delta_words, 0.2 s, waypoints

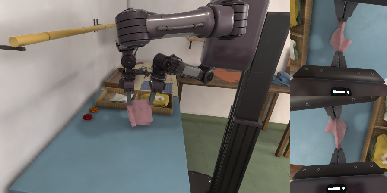R 52 398 840, -18 98 -1, -9 -1 100, 2. L -57 398 830, 3 100 2, 10 1 -99, 2. Base. Camera 547, 2 40 91, 100 -6 0

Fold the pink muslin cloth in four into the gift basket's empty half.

R left 4 up 4 away 15 tipaway 2 ccw 5 tipleft 2 close 2 L left 3 up 4 away 8 tipaway 2 ccw 4 close 1 B500500500
